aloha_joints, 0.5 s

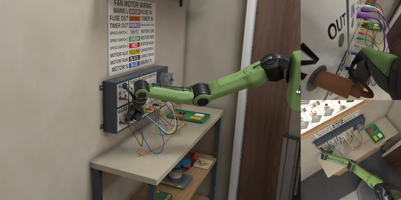R joints 43 49 50 -100 138, 455 -700 153, 35 -37 -86, -92 -30 -25, 0, tips 14 37 106, 18 56 110, 6 45 62, -10 43 56. Torso joints 757. Base. Camera 1422 386 647, -69 -67 -25, -70 71 2
[0.750, 0.848, 0.871, -1.750, 2.403, 0.00, 0.014, 0.037, 0.106, 0.018, 0.056, 0.110, 0.006, 0.045, 0.062, -0.010, 0.043, 0.056, 0.757, 0.000, 0.000, 0.000]

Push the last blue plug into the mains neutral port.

[0.745, 0.851, 0.880, -1.751, 2.406, 0.00, 0.021, 0.056, 0.093, 0.024, 0.035, 0.094, 0.006, 0.045, 0.062, -0.010, 0.043, 0.055, 0.757, 0.000, 0.000, 0.000]
